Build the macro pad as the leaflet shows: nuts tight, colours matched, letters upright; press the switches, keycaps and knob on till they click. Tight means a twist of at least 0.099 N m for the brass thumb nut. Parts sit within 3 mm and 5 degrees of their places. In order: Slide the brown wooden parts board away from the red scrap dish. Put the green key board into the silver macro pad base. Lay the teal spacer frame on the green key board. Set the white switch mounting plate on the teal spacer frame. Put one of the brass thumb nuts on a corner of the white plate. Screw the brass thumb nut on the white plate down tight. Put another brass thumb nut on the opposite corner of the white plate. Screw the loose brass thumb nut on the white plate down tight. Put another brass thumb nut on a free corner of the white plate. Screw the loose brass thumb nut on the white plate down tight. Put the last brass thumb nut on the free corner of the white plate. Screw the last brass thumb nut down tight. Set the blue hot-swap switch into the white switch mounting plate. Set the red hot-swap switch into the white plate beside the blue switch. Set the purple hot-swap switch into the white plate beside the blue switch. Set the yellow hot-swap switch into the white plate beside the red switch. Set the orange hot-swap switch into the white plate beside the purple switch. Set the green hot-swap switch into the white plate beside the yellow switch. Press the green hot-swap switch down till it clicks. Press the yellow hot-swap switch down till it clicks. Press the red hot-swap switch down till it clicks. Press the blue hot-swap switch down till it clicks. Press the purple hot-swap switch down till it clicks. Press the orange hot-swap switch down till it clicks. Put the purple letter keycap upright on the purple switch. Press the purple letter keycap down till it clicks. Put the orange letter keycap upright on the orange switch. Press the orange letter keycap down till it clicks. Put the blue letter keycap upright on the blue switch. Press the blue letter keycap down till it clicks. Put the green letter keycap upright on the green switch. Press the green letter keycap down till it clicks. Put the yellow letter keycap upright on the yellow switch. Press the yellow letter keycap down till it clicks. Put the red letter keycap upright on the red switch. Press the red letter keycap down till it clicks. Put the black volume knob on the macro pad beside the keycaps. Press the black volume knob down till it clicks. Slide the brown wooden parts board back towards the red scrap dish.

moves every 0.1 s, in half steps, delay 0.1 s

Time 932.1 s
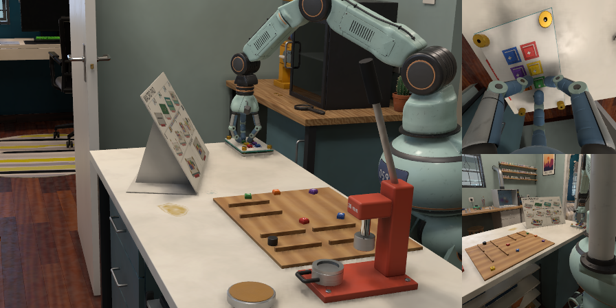C515 R515635811500600500410500545021t500480647i516509646m484509646e567521764

R497474501m499501500
R497484501
hold
R500500500
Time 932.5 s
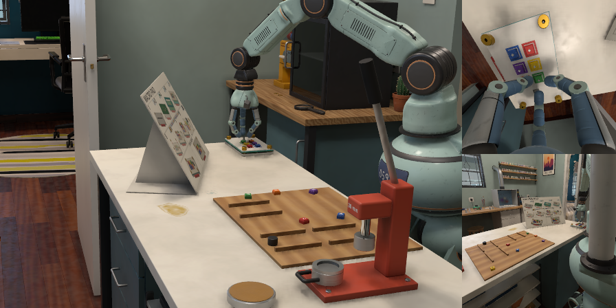C515 R515631811500600500410500545023t500480647i516509646m483510646e568519763

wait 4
Rt500505500i497498501m504498501
hold
Rt500505500i496498500m504497500
Rt500505500i495497500m505497500
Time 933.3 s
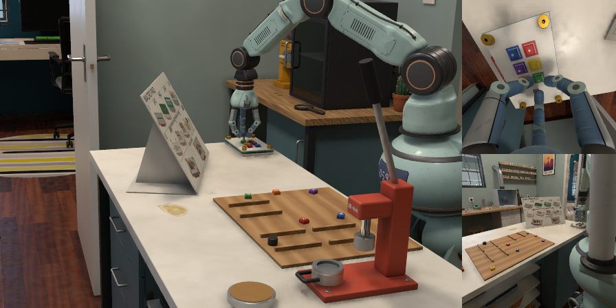C515 R515631811500600500410500545018t500484647i515509647m485509647e568519763

Rt500501499i498499499m502498499
Rt500508496i489494494m511494494
Rt500503500i497498500m503498500
Rt500507497i491495495m509495495
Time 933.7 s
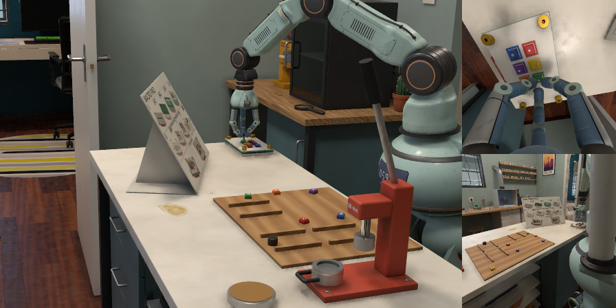C515 R515631811500600500410500545007t500488646i510506646m490505646e568519763

Rt500513492i483490488m517490488
Rt500499500i501500500m500500501
R499510502t500500501i499500501m501500501
R499528502t500500501m501500500
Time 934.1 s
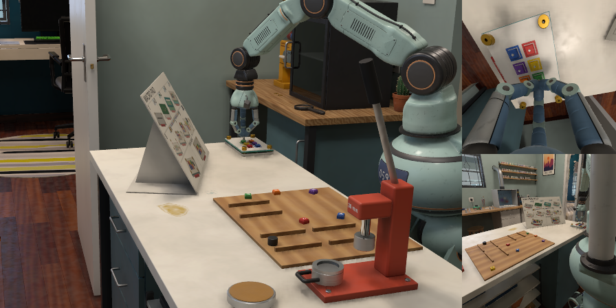C515 R515632811500600500410500545000t500491645i507503645m493503645e568519763

R500536500
R501528498t500499501i502501501m498501501
R503510499
R502486501i503502502m498502502
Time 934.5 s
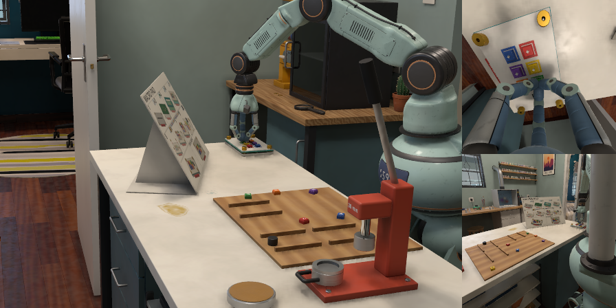C515 R515635811500600501410499545001t500490646i507504645m493504645e567521764

R507476485
R514482459
R515504455i499500500
R508524477i499500500
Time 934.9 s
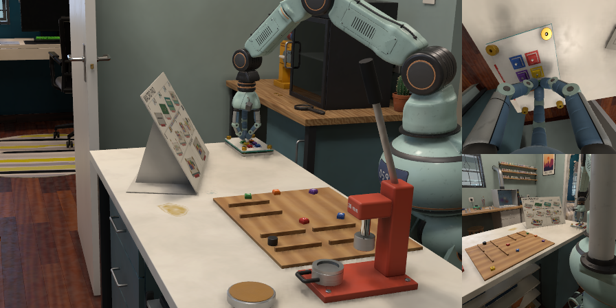C515 R517632806500600501410500545005t500490647i509505647m491505647e568517761

R500530496
R500524500
R500506500m500499499
R499484502i500499499
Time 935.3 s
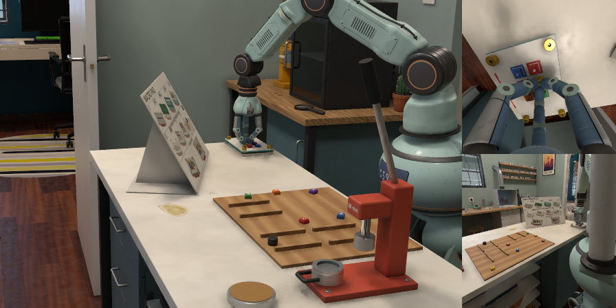C515 R517636804500600501411500545005t500491646i509506647m491506647e568517761

R504474486i500498499m501498499
R514480459
R515504455
R507524478
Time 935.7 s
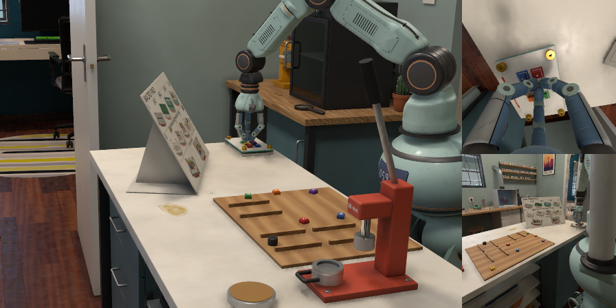C515 R519632799500600501410500545004t500490647i509505646m491504646e569512758

R500530496m500501500
R499524502
R500508500i499501500m499502501
R500486500m499502502
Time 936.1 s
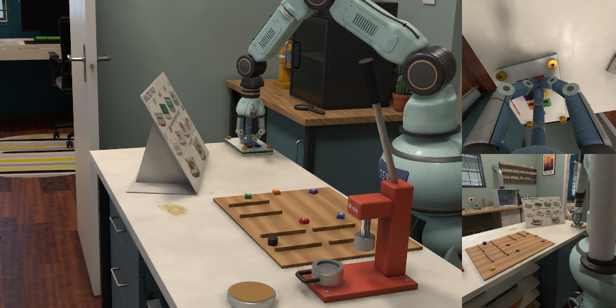C515 R519635797500600501411500545003t500490646i509505646m492504645e568513757

R500474500
hold
R502494501
Rm500499500
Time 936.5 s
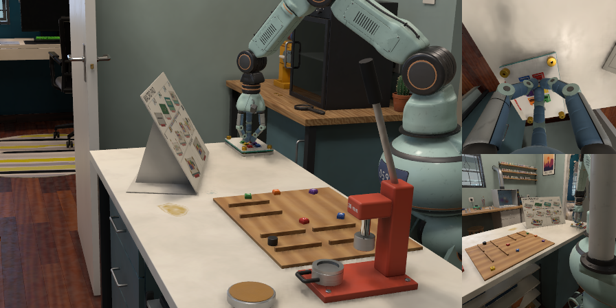C515 R519632797500600501410500545004t500490647i508505646m491506647e569511756

hold
hold
R526500507
R548504514
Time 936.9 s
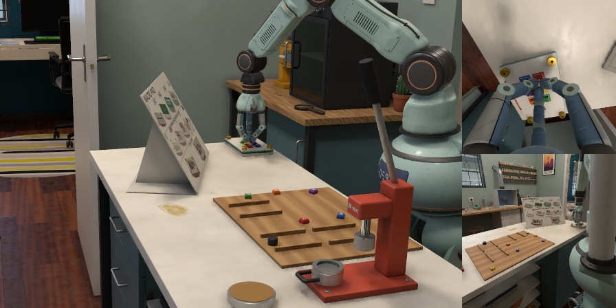C515 R520632798500600500410500544004t500490647i508505646m491505647e569511756

R537518512
R513530506
R502530501
hold
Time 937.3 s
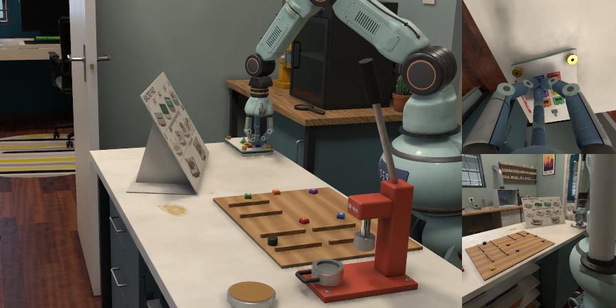C515 R526635800500600500410500545005t500490646i509506647m491505647e571510758

R500496500i500499500
R497476505i500498500m501499499
R490476527
R485490545
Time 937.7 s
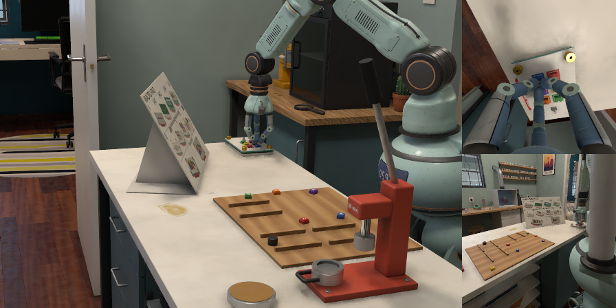C515 R526633801500600501410500545004t500490647i509505647m491505647e572509758

R487516535
R494530513
R499528502
R500516500
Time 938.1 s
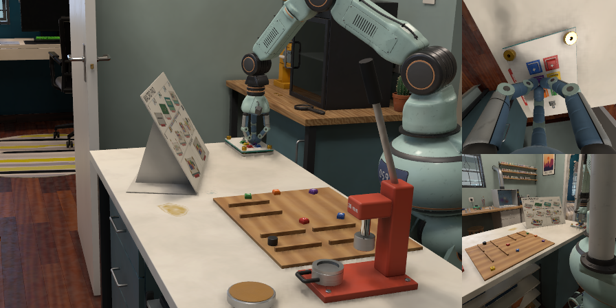C515 R524635807500600500410500545005t500490646i509505647m491505646e571514762

R500496500
R498476503m500499500
R490476527
R485492545
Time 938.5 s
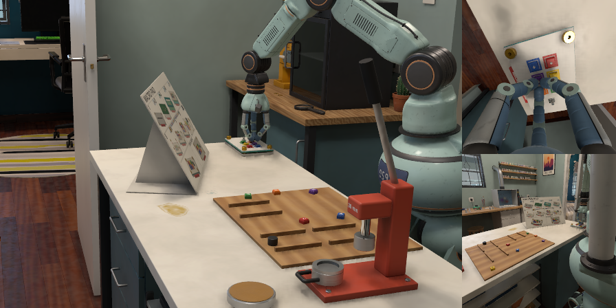C515 R523633808500600500410500545004t500490647i509505647m491505646e571513762

R489516536
R496530514
R499528502
hold
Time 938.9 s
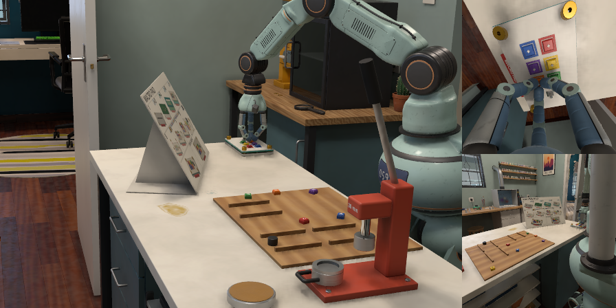C515 R522635814500600500411500545005t500490646i509505647m491505647e570518766

R498496499
R499474502t500492501i505502499m495503500
R498464506t500485500i511506499m489506500
R500468512t500488500i510506500m490506500
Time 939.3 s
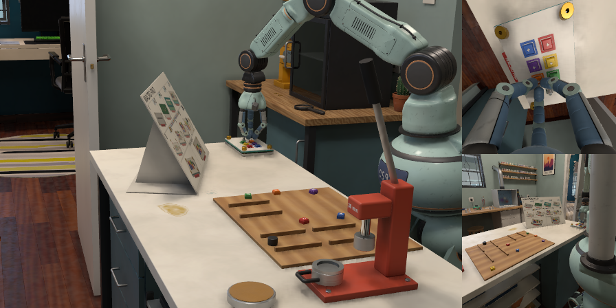C515 R521632814500600500410500545010t500487647i511506646m489506646e571517765

R501486510t500494500
hold
hold
hold
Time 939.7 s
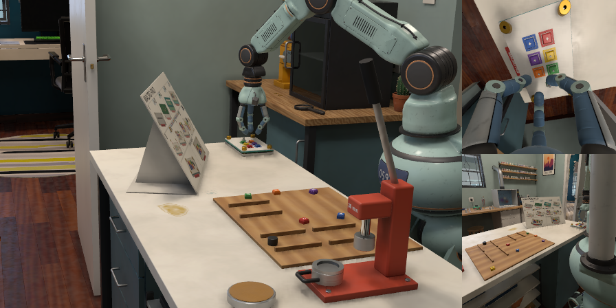C515 R521629815500600500410500545029t500477647i520511647m480511647e572516765

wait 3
Rt500497501i503502501m498501501
Rt500483505i515509505m485508505
Rt500462505i533519505m467519505
Rt500452500i542525500m457525500
Rt500459495i537522495m462522495
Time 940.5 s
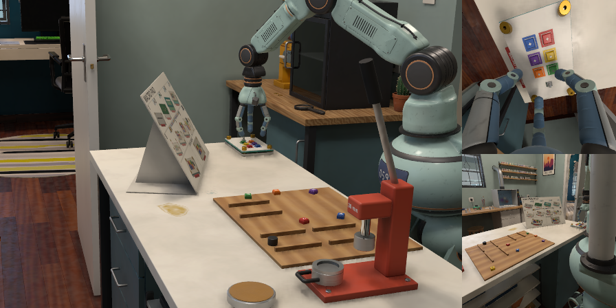C515 R522629815500600500410500545079t500451653i541524652m459523652e572516765

Rt500476494i523513494
Rt500489496
Rt500496499
Rt500498500
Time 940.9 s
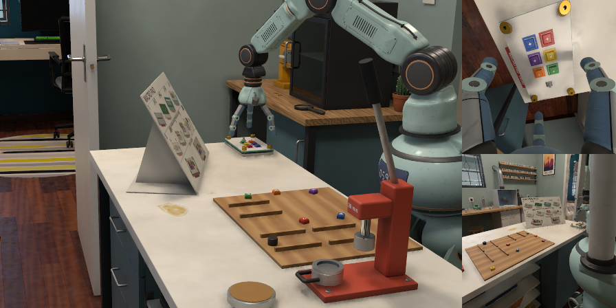C515 R522629815500600500410500545142t500419646i570540647m430540647e572516765

Rt500500501i499500500m501500500
R504500486t500515500i490494500m510494500
R511500464t500513500
R517500440t500510499i491494499m509495499
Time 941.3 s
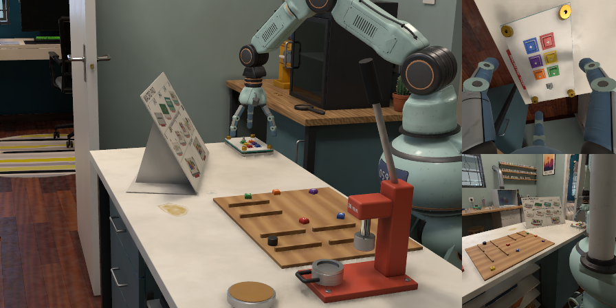C515 R522629813500600500410500545133t500426648i564537647m435537647e572515765

R524502415t500506499i491495499m509495499
R529502400498502499500t500505500i490494500m510494500
R531500389498504499500t500505500i489494500m511494500
R535500382t500506500i489494500m511494500
